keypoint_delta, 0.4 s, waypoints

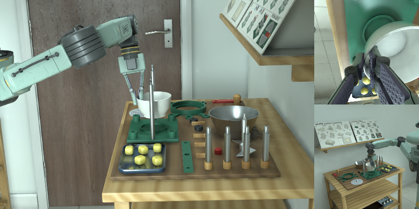R -77 461 1593, 13 96 -24, 99 -13 3, 8. Base. Camera 589, -1 29 96, 100 3 0

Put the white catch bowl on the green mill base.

R496516499505500500489502499 B500500500
